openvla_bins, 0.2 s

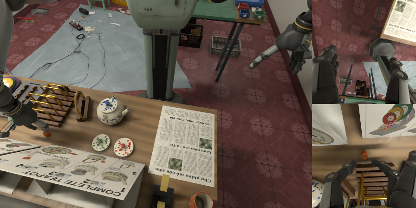R -499 105 699, -1 57 82, -98 -15 10, 37, tips 0 -28 145, 23 102 130, 0 27 146, -23 99 132. L 434 -140 605, 0 57 82, -100 -4 3, 126, tips 0 76 145, 23 -74 147, 0 -74 147, -23 -74 147. Base. Camera 1506, 0 -57 -82

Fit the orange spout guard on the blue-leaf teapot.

128 130 130 128 128 128 75 128 128 128 128 127 128 128 128 128 128 129 126 128 128 128 128 128 128 255 128 128 128 128 128 128 128 128 128 128 128 128 128 128 128
